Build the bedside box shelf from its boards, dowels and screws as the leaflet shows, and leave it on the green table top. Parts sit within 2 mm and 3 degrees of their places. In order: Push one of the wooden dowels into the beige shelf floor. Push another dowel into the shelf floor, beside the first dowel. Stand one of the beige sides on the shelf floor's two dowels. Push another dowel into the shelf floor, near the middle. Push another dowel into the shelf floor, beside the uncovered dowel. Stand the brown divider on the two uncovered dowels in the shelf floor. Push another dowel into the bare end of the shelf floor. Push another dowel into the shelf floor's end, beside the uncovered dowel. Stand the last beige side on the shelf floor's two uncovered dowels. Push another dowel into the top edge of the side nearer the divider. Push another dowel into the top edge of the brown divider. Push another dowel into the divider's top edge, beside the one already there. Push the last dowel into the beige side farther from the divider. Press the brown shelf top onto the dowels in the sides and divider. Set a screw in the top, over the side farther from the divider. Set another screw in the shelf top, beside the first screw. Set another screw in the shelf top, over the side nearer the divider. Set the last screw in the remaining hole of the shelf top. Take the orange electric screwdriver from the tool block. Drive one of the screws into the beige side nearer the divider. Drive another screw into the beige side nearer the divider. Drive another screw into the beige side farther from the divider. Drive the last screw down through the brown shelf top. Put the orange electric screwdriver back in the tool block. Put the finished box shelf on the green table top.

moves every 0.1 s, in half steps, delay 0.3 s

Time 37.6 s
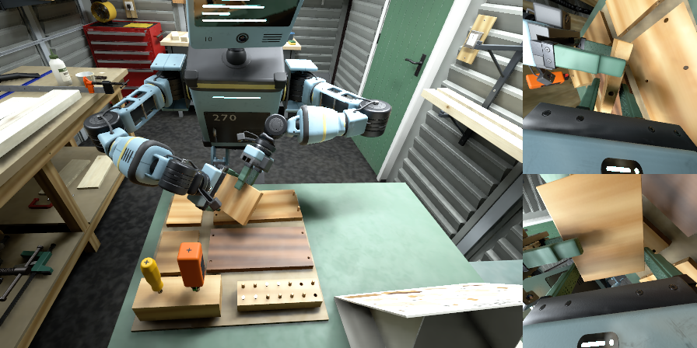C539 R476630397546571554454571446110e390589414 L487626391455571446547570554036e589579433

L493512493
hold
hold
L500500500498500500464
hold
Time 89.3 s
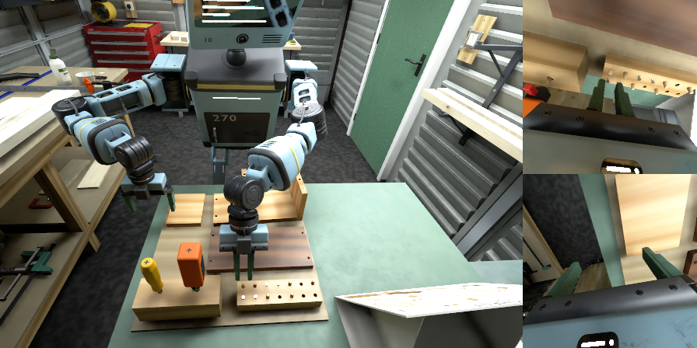C539 R419644389500600500600500506110e357587434 L494641330503589454600500506019e537578418

hold
hold
L498514498
L498526498
L498528500
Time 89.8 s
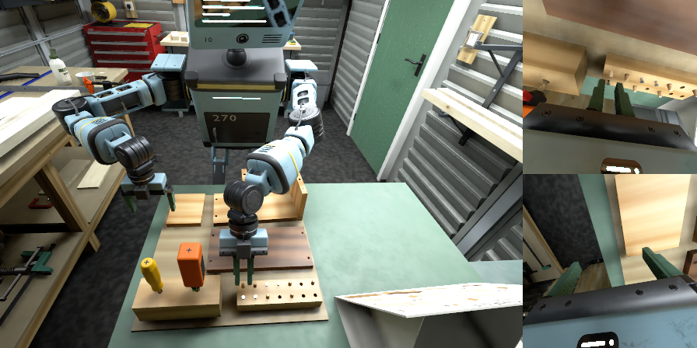C539 R419644389500600500600500506110e357587434 L494642329503588453600500506019e535580418

L500520500
L500512500
hold
hold
L500500502500500500481
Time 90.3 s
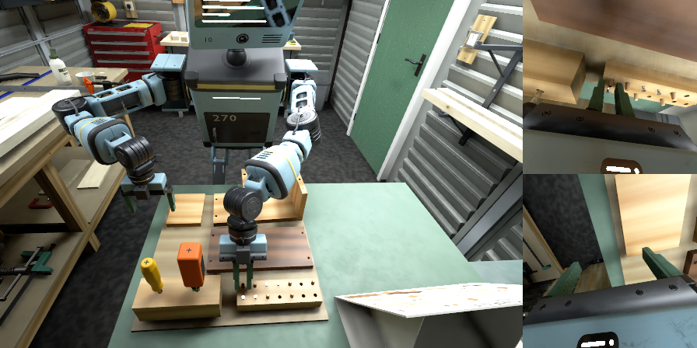C539 R419644389500600500600500506110e357587434 L493648329503588453600500506019e533583418

hold
hold
hold
hold
hold
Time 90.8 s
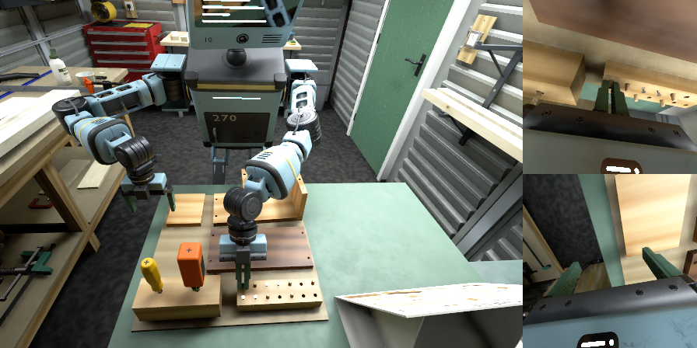C539 R419644389500600500600500506110e357587434 L493648329503588453600500506006e534584418

L500478500
L498452504
L487436531
L476436563e542430500
L468442587e545426506
L461452600e533432509
L458460606
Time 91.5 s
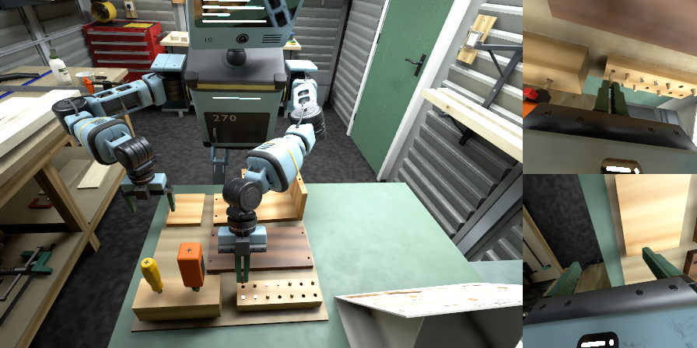C539 R419644389500600500600500506110e357587434 L492639332503588453600500506006e537577418

L458468606
L457502604
L457536602
L457556600
L459560596
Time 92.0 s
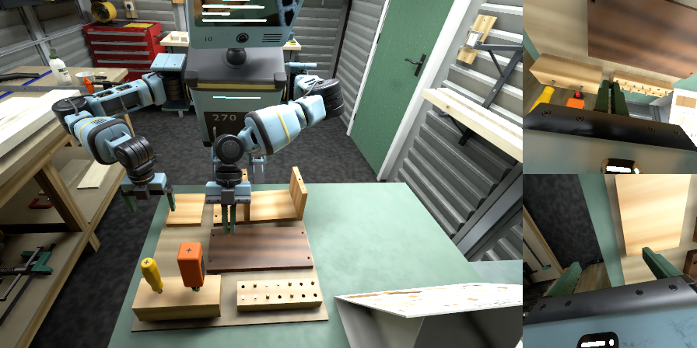C539 R419644389500600500600500506110e357587434 L481626358502588452600501506006e546560420

L466556586502500498500e462512498
L470548571e464510499
L480540546
L492532523
L497516506
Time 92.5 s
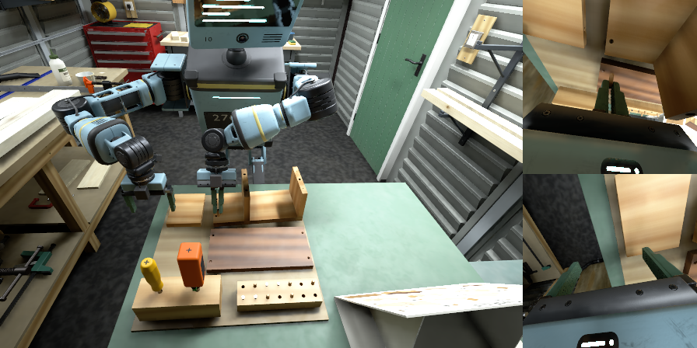C539 R419644389500600500600500506110e357587434 L470639384503588453600500506006e539561420

hold
hold
hold
L498506504
L499510506
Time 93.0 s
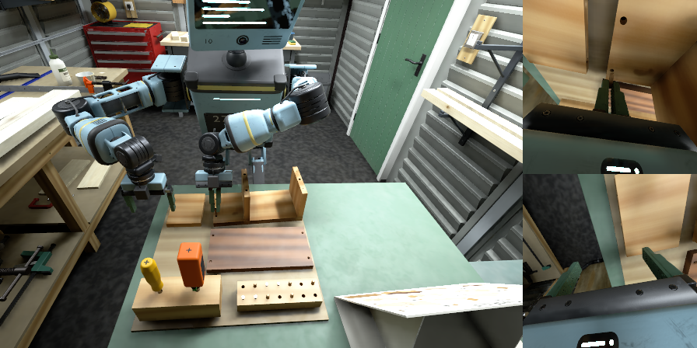C539 R419644389500600500600500506110e357588434 L467646390503588453600500506006e535564420

L498510502
L500508498
L500510498
L500512498
L500512500
L500512500
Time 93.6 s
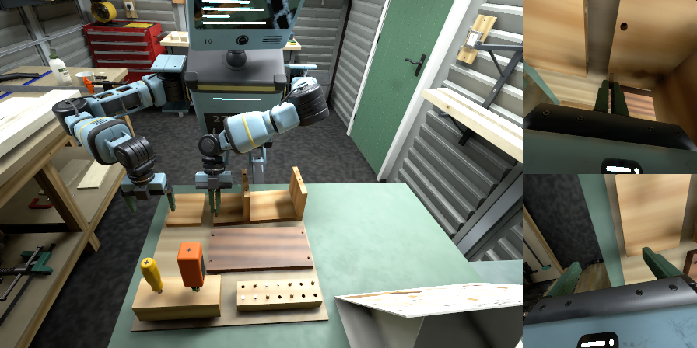C539 R419644389500600500600500506110e357588434 L466648391503588453600500506006e534565419

L500512502
L500510502500500500513
hold
hold
hold
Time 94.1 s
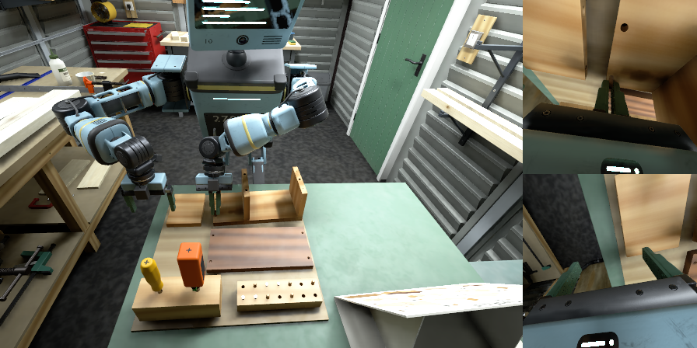C539 R419644389500600500600500506110e357588434 L467650391503588453600500506006e534566419

L498494500
L496476500508500501500
L494462501518500502500
L492474501536500503500
L488492503552500501500
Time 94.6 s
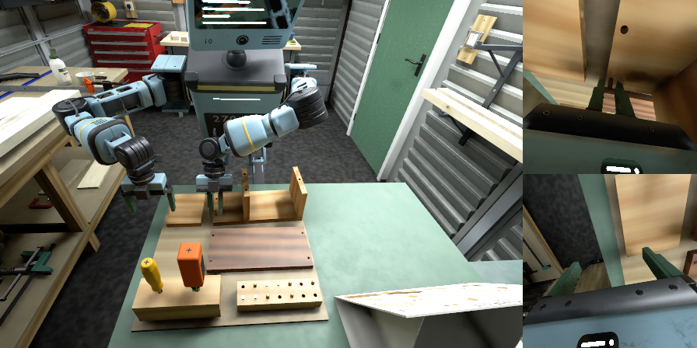C539 R419644389500600500600500506110e357588434 L466650391503588453600500506019e534566419

L486500505555500503500
L484500505549500504500
L492504503528500501500
L498512500
L500516500
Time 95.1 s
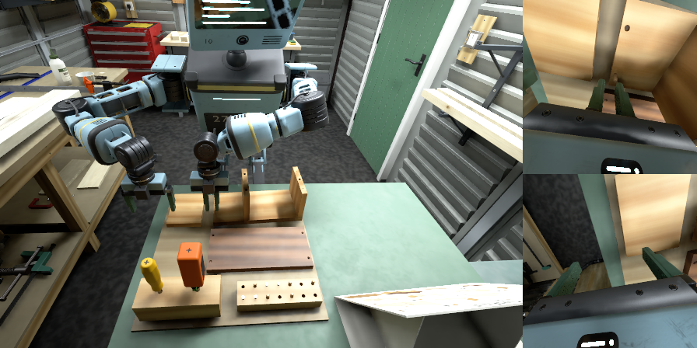C539 R419644389500600500600500506110e357588434 L464645392501599487600500506019e535570418

L500518500500500500500
L500516500
L500518500
hold
L502512500
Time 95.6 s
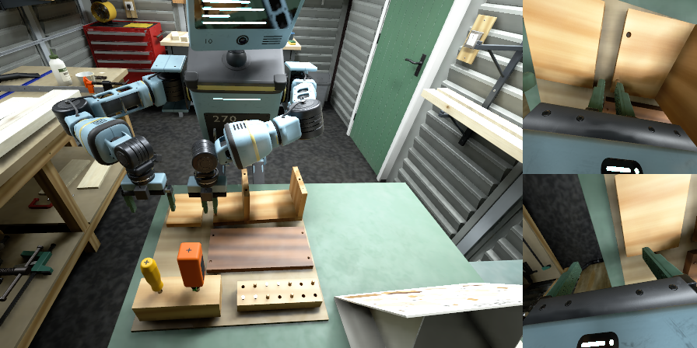C539 R419644389500600500600500506110e357588434 L463648392500600500600500506019e534575418

L502502500
L502488498
L501470488
L502460478
L500474482
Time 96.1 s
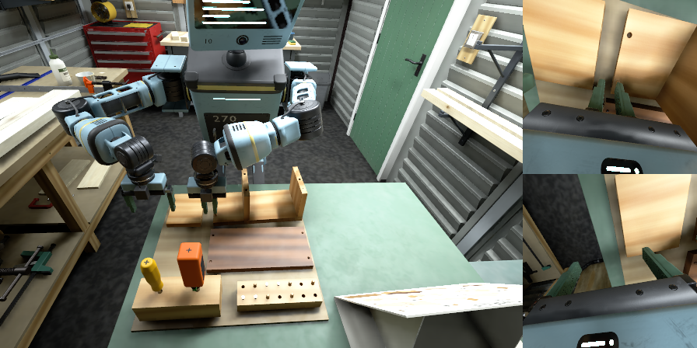C539 R419644389500600500600500506110e357588434 L463649392500600500600500506019e533575418

L499490494
hold
L500500500
L502500498
L512498483496500500500
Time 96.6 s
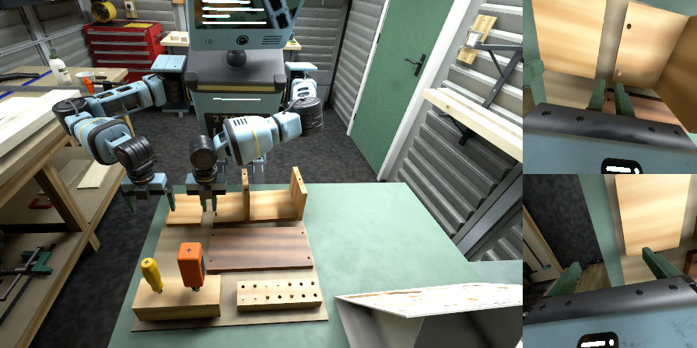C539 R419644389500600500600500506110e357588434 L463642389500600500600500506019e533573418

L525494464492500501500
L539494442486500499500e520486500
L551496423480500498500
L560498410478500498500
L566500406478500500500
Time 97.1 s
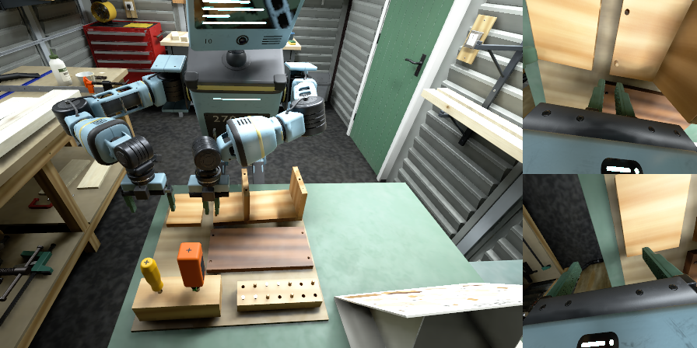C539 R419644389500600500600500506110e357588434 L467641383500600496600501506019e535572418

L565496404476500500500
L563496404476500498500
L563498404476500498500
L565498402476500498500
L563496404476500500500
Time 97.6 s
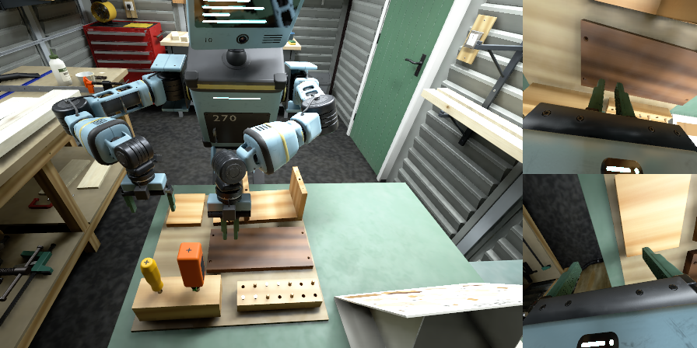C539 R419644389500600500600500506110e357588434 L484640358501597475600501506019e543571418

L562496406476500500500
L558498412478500498500
L549502423482500498500
L533508447486500499500
L517516470492500501500
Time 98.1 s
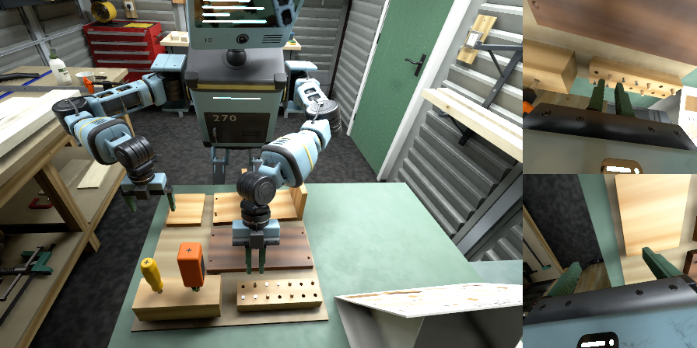C539 R419644389500600500600500506110e357588434 L502640333502589454600500506019e547575418

L507512487496500500500
hold
hold
L498512500
L498524500
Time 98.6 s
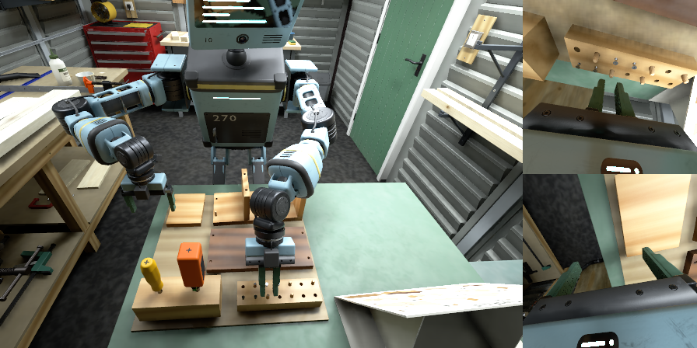C539 R419644389500600500600500506110e357588434 L509642322503585447600500506019e544581418

L498528500
L500522500
hold
hold
L500500500500500500481
